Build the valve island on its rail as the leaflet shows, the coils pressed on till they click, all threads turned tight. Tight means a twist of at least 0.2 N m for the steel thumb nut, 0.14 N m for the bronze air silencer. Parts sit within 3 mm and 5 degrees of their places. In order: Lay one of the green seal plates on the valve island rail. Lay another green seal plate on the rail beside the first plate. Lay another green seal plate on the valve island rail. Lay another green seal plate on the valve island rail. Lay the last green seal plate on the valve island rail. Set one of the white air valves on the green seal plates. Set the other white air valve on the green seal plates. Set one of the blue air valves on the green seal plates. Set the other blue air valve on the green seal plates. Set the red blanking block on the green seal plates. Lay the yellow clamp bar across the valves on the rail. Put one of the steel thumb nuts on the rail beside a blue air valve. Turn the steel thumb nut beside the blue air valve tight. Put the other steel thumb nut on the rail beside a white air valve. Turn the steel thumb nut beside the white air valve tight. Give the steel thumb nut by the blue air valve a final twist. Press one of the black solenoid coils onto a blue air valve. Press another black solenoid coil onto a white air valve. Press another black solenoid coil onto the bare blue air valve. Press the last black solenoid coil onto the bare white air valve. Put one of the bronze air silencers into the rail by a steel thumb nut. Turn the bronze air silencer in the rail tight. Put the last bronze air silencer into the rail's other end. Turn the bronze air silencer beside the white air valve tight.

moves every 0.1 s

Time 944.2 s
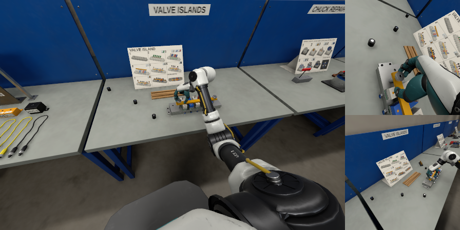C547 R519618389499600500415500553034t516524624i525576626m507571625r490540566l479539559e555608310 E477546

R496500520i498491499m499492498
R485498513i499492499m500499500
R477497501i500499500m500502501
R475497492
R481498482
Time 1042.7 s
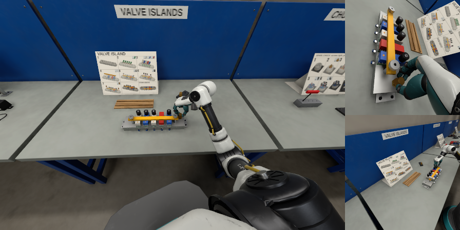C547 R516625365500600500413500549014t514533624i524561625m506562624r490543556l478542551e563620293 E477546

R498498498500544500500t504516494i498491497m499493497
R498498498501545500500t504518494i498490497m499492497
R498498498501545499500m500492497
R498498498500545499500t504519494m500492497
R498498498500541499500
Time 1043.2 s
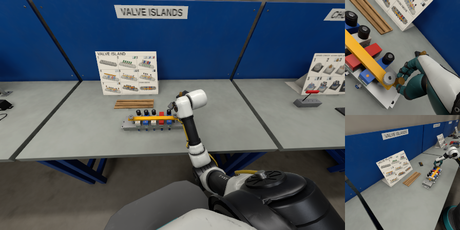C547 R516625365499600500476500597013t514533624i524561625m506561624r490543556l478542551e536628283 E477546

R498496498500527499500
R498495498
R499495498
hold
Ri498489496m500490496
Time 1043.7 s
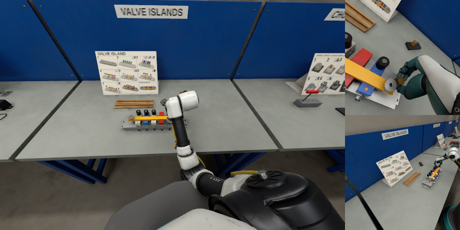C547 R516625364500600500500500600013t514534624i524561625m506562625r490543556l478542551e526627280 E477546

hold
Rt503513496i498491497m500493497
R498497499t501505499i499497499m500497499
R498498499t500499500i500501500m500501500
Rt500497500i500503500m500503500
Rt500496500i500504500m500504500
hold
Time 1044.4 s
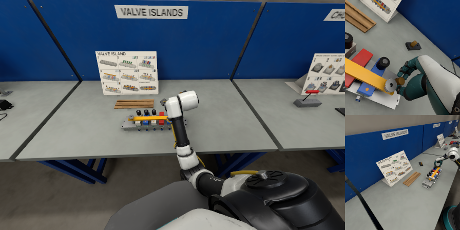C547 R516625365500600500499500600021t514530624i524565625m506565625r490543556l478542551e526627281 E477546

R499499499500498500500
R500499499500486500500t501499500m500499500r500499502l500499501
R500499499500474500500t501499500m501500500r500500504l501498505
R501499500500467500500r500499504l500499504
R500499500500466500500r500498506l501498504
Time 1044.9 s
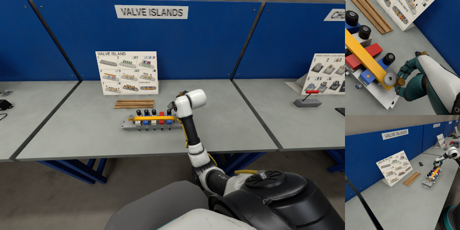C547 R516625365501600500462500593023t515528624i524566626m506566625r490542560l478540555e538628284 E477546

R500499500500466501500r500498505l500499504
R498499498500468501500r500499504l501500504
R495498495500480501500
R493498492r500500502
R499498489l500500501
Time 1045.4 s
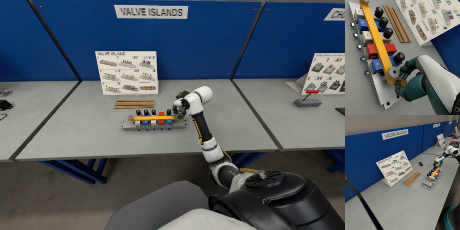C547 R514626363500600500432500573023t515528624i524566626m507566625r490540566l479539559e553625288 E477546

R509499489
R515499496
R517499504m499495499
R513500511m498490498
R508501516m499488497
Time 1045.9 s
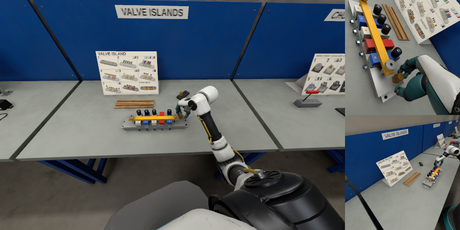C547 R520625365499600500431499573027t515528624i526573627m506567625r490540566l479539560e565622288 E477546

R499500517i497491498
R490499514500500499500i498492498m501500500
R483498507i499498500m500503501
R480498500i500501500
R484498492
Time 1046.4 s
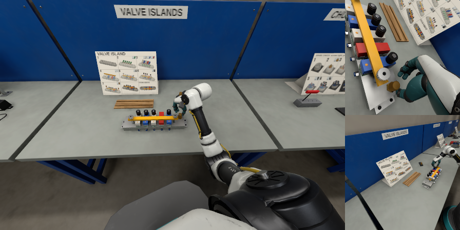C547 R514626370500600500431501573028t508523624i523565625m506566625r490540566l479539560e552623292 E477546

R487498486t505504500
R493499481t511506500
R499498478t516508500
R507498483t514510499
R515499490t503503499
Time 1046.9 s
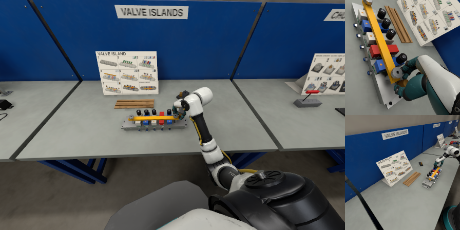C547 R515626362500600500431500573022t519529624i523566625m506568626r490540566l479539560e553626287 E477546

R518499499t497499500
R519500505m500496499
R514501511m499491498
R508501515i499496500m499489497
R499500517t499499500i498492499m500493498
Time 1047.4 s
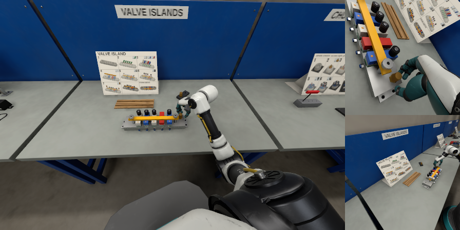C547 R520626367500600500431500573024t516528624i524569626m506565625r490540566l479539560e564622290 E477546

R490499514i499492499m500499500
R483498507i500497500m500502501
R480498500i500501500
R483498492
R487498486t505504500m500501500
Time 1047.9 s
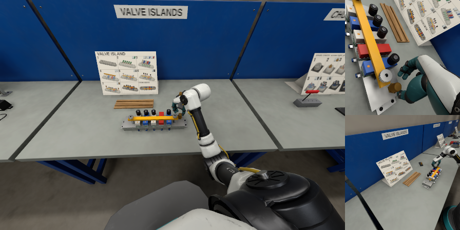C547 R513626369501600500431500573029t504521624i524566625m506566625r490540566l479539560e550623291 E477546

R494498481t511507500
R499498479t515509500
R507498483t512511499
R515499490t502503500
R518499499t497499500
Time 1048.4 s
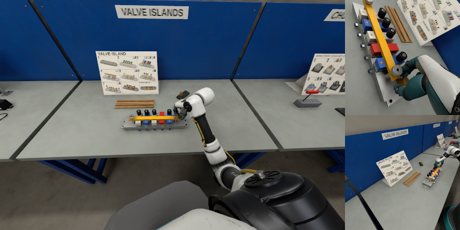C547 R516626362500600500431500573025t519530624i524566625m507573627r490540566l479539560e557625287 E477546

R518500506m500496499
R514501511t497498500m499491498
R508501515m499489497
R499500516i498492499
R490499514i499492499m501500500
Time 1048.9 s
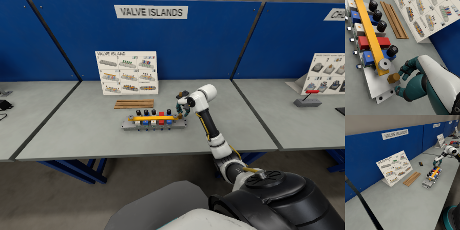C547 R519626369500600500431500573022t515528624i524566625m506563624r490540566l479539560e561622291 E477546

R483498507i500498500m500502501
R480497500m500503501
R484498492i500502500
R488498486t505504500
R493498481t511506500
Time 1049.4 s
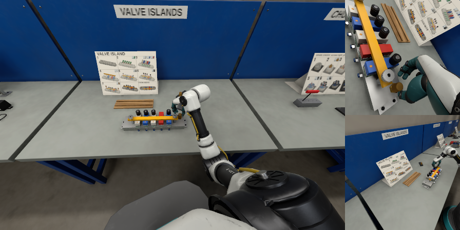C547 R512626367501600500431500573031t504521624i524566625m506566625r490540566l479539560e549624290 E477546

R498498478t515508500
R507498483t514511499
R515499490t503503500
R518500498t498499500
R518500505t496497500m500496499
